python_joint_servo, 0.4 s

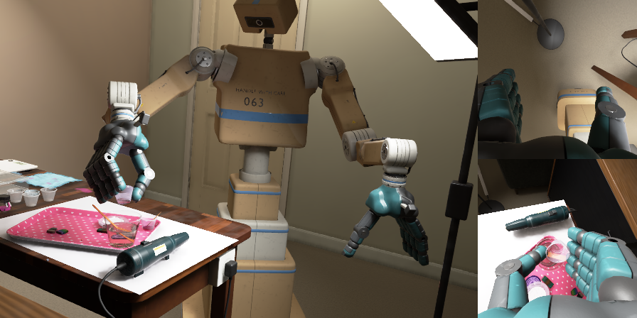R joints 25 49 92 -130 75 -115, 662 -444 141, 60 9 -79, 47 -84 26, 38, tips 0 -33 180, 43 30 184, 14 30 184, -14 30 184, -43 30 184. L joints 49 13 57 14 -102 97, 655 242 3, 0 0 -100, 0 -100 0, 156, tips 0 97 180, 43 -93 183, 14 -93 183, -14 -93 183, -43 -93 183. Torso joints 444. Camera 1759 -339 455, -97 15 -20, 13 99 8
right.servo_j([0.433, 0.850, 1.612, -2.267, 1.307, -1.999])
right.gripper.move(0.038)
right.move_thumb(0.000, -0.033, 0.180)
right.move_index(0.043, 0.030, 0.184)
right.move_middle(0.014, 0.030, 0.184)
right.move_ring(-0.014, 0.030, 0.184)
right.move_little(-0.043, 0.030, 0.184)
left.servo_j([0.855, 0.222, 0.988, 0.250, -1.776, 1.693])
left.gripper.move(0.156)
left.move_thumb(0.000, 0.097, 0.180)
left.move_index(0.043, -0.093, 0.183)
left.move_middle(0.014, -0.093, 0.183)
left.move_ring(-0.014, -0.093, 0.183)
left.move_little(-0.043, -0.093, 0.183)
torso.move(0.444)

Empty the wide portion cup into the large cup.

right.servo_j([0.423, 0.849, 1.619, -2.267, 1.286, -1.997])
right.gripper.move(0.035)
right.move_thumb(0.000, -0.032, 0.180)
right.move_index(0.043, 0.029, 0.183)
right.move_middle(0.014, 0.029, 0.183)
right.move_ring(-0.014, 0.029, 0.183)
right.move_little(-0.043, 0.029, 0.183)
left.servo_j([0.856, 0.222, 0.987, 0.249, -1.776, 1.693])
